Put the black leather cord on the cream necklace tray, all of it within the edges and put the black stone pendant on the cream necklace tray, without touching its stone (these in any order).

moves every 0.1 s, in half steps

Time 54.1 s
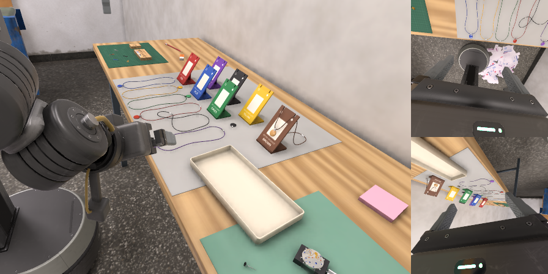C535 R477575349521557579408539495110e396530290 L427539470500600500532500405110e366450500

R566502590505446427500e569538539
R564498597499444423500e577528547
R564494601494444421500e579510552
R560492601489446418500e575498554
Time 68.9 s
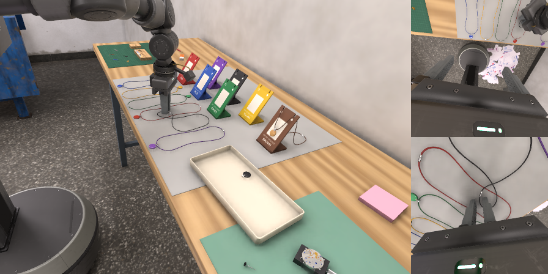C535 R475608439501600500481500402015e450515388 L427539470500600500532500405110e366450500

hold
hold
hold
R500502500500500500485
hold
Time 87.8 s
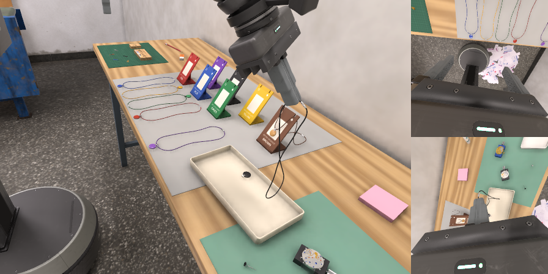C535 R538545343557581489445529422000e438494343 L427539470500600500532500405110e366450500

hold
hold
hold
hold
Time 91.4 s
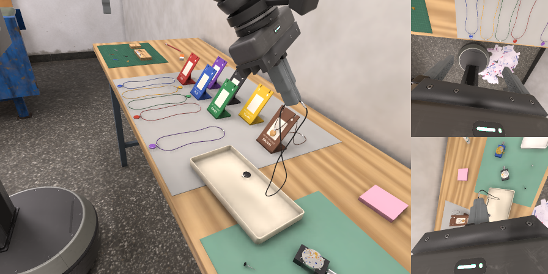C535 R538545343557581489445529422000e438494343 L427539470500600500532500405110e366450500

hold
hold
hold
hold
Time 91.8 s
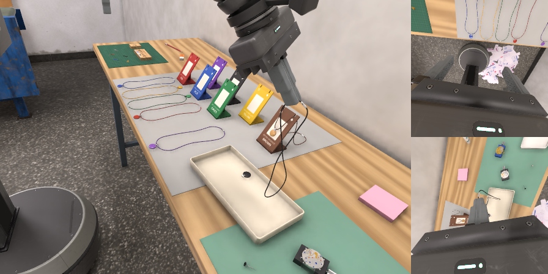C535 R538545343557581489445529422000e438494343 L427539470500600500532500405110e366450500

hold
R492510490
R486524480498500501500
R483546474
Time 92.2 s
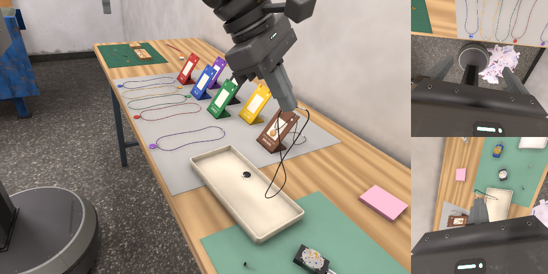C535 R537547341557582489444528422000e437495340 L427539470500600500532500405110e366450500

R486564480498500501500
R487578499500500506500
R482582520502500510500
R478574541504500516500
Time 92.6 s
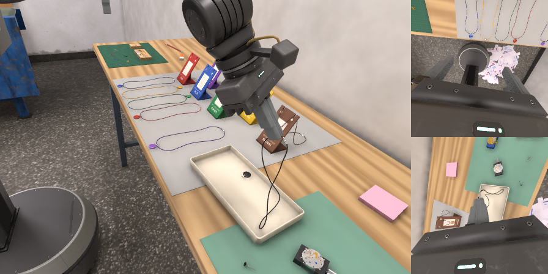C535 R534562341553584489443526422000e437501335 L427539470500600500532500405110e366450500

R469568551506500519500
R465564557505500524500
R465564557506500526500
R466562556505500524500
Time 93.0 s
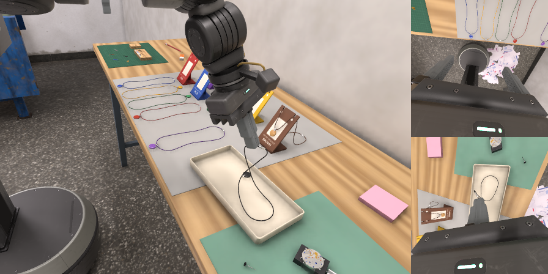C535 R528573350542590492440521423000e441505340 L427539470500600500532500405110e366450500

R465564559507498523500
R465564557507498523500
R465562557505500524500
R465562557506500526500
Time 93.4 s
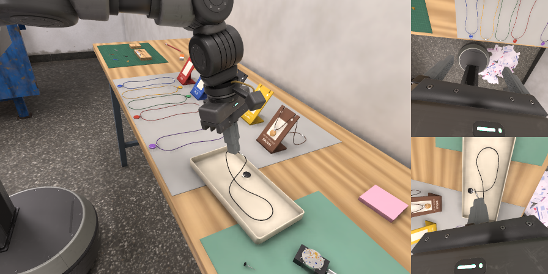C535 R522585361527596496438514423000e445510347 L427539470500600500532500405110e366450500

R466562556505500524500
R469566551506500521500
R476564542504500516500
R483556526503500512500
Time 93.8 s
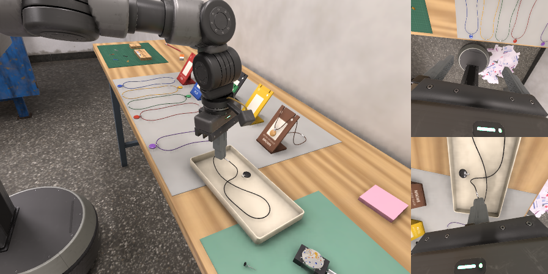C535 R515599372513599499436508423000e448517356 L427539470500600500532500405110e366450500

R489544515
R494534507
R498526505
hold
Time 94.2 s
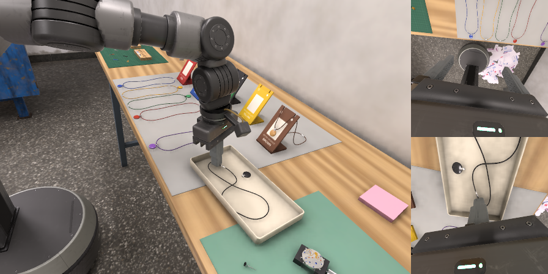C535 R514606373511599499436507423000e449521358 L427539470500600500532500405110e366450500

hold
R500500500
hold
hold
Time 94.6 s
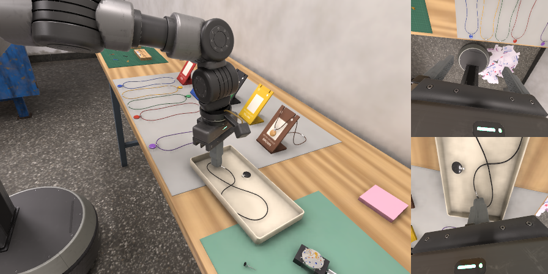C535 R514606373511599499436507423000e449522358 L427539470500600500532500405110e366450500

hold
hold
hold
R500498500500500500514
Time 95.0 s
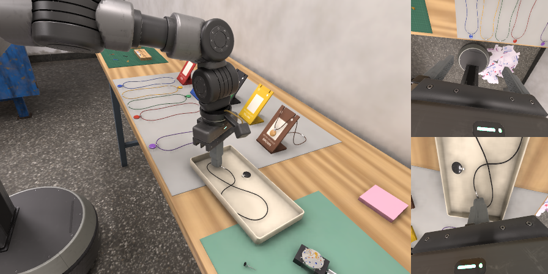C535 R514606373511599499436507423000e449522358 L427539470500600500532500405110e366450500

hold
hold
R498500501
hold
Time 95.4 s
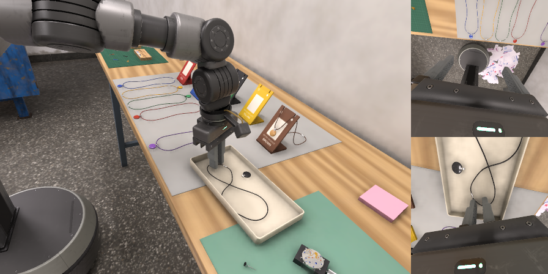C535 R514606373511599499436507423014e449522358 L427539470500600500532500405110e366450500

R500490500
R500476500
R498452501
R492432501
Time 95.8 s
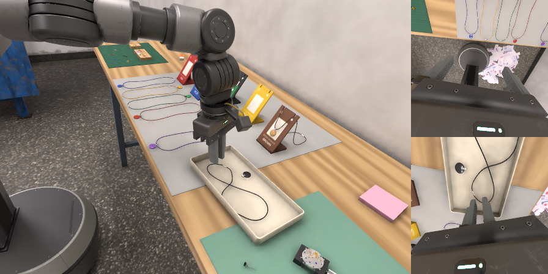C535 R514600373511599500436507423014e449519358 L427539470500600500532500405110e366450500

R481414501
R468404500e480432465
R457404500e472424457
R451412500e465422456
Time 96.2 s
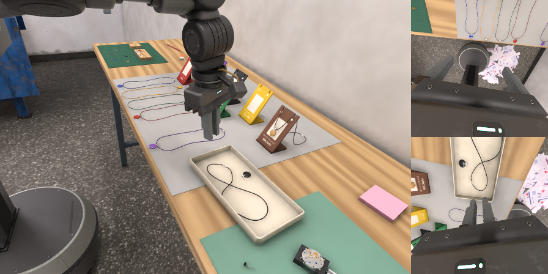C535 R509585374512599499436507423014e445507351 L427539470500600500532500405110e366450500

R453430501e470436467
R464448501501500502500e475452475
R477470501
R489488500
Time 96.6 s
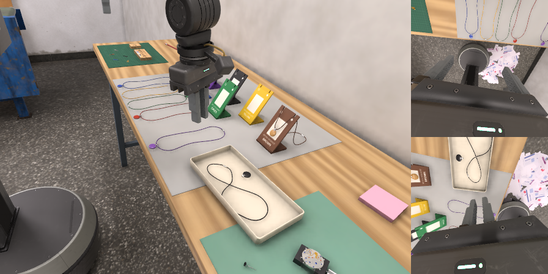C535 R502574374511599500436507423014e440497346 L427539470500600500532500405110e367449500

hold
hold
hold
hold
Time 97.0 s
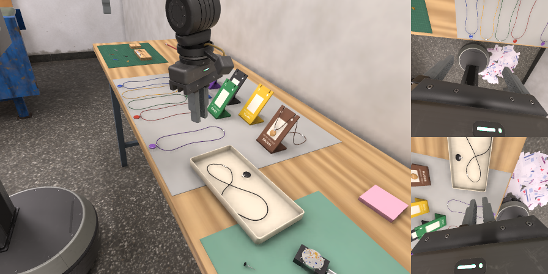C535 R502574374511599500436507423014e440497346 L427539470500600500532500405110e367449500

hold
hold
hold
hold
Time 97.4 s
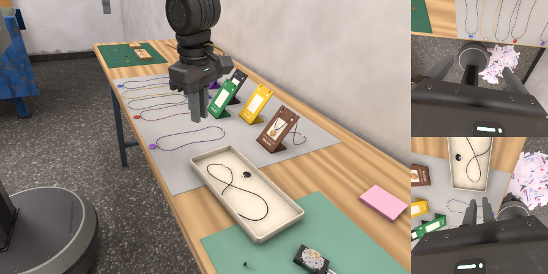C535 R502574374511599500436507423014e440497346 L427539470500600500532500405110e367449500

done
